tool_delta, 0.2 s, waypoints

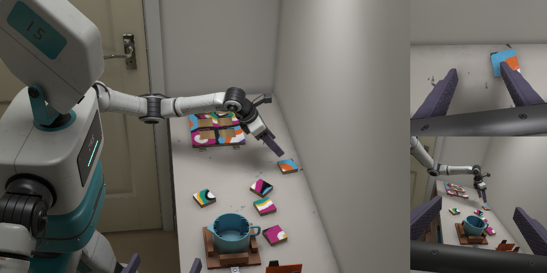R -89 882 698, 28 7 96, 94 -21 -27, 128. L 227 1127 1388, 56 82 14, 24 0 -97, 76. Base. Camera 1192, -1 62 79, 100 1 0

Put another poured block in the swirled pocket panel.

R500500500 L511539521501501498500 B500500500
